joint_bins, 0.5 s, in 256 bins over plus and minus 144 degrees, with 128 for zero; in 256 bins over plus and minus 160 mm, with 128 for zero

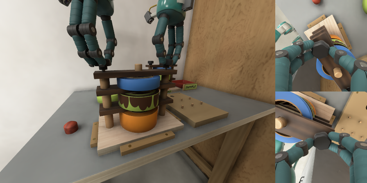R joints 112 83 -72 123 -71 91 -45, 401 -225 1016, 0 0 -100, 36 -93 0, 25, tips 0 -22 145, 12 21 146, -12 20 147. L joints 130 34 -85 94 -67 84 47, 416 -58 1016, -1 0 -100, 79 -61 -1, 26, tips 0 22 145, 12 -21 147, -12 -21 146. Torso joints 432. Base. Head -25 18. Camera 188 -39 1011, 86 -39 -32, -42 -91 0

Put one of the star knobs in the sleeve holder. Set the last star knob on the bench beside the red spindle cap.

125 128 131 128 127 129 72 20 128 129 127 128 128 128 128 128 127 133 128 121 128 133 123 182 21 128 126 127 128 131 127 128 130 127 129 128 128 128 128 128
